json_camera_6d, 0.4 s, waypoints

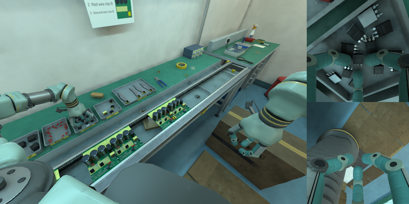R 310 154 410, 0 72 70, 78 43 -44, 17, tips 0 -17 146, 14 8 147, -14 8 147. L -437 122 731, 0 73 69, -63 -53 56, 26, tips 0 21 133, 18 -10 132, -18 -10 132. Base. Head 22 42. Camera 671, 1 -72 -69
{"right": {"position": [0.310, 0.154, 0.410], "rotation": [0.621, -0.545, 0.563, 0.784, 0.434, -0.445], "gripper": 0.017, "thumb": [0.000, -0.017, 0.146], "index": [0.014, 0.008, 0.147], "middle": [-0.014, 0.008, 0.147]}, "left": {"position": [-0.437, 0.122, 0.731], "rotation": [-0.776, 0.431, -0.461, -0.631, -0.535, 0.562], "gripper": 0.026, "thumb": [0.000, 0.021, 0.133], "index": [0.018, -0.010, 0.132], "middle": [-0.018, -0.010, 0.132]}, "base": [0.000, 0.000, 0.000], "head": [0.385, 0.734]}

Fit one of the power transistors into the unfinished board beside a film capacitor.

{"right": {"position": [0.310, 0.154, 0.409], "rotation": [0.622, -0.544, 0.564, 0.783, 0.433, -0.446], "gripper": 0.017, "thumb": [0.000, -0.017, 0.146], "index": [0.014, 0.008, 0.147], "middle": [-0.015, 0.009, 0.147]}, "left": {"position": [-0.436, 0.124, 0.733], "rotation": [-0.776, 0.431, -0.461, -0.631, -0.535, 0.562], "gripper": 0.026, "thumb": [0.000, 0.021, 0.133], "index": [0.018, -0.011, 0.133], "middle": [-0.018, -0.010, 0.133]}, "base": [0.000, 0.000, 0.000], "head": [0.384, 0.734]}
